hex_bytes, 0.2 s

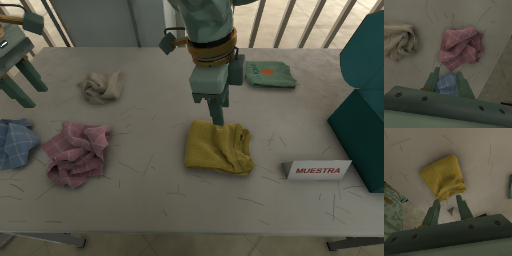R 59 264 251, 22 98 -1, 31 -6 95, 39. L -333 254 288, -1 100 0, -1 0 -100, 40. Base. Head 0 52. Camera 410, 0 79 62, 100 0 0

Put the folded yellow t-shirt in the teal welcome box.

87A7E181C7D57D89A6AB57978068007FE80775FA37800800800800800
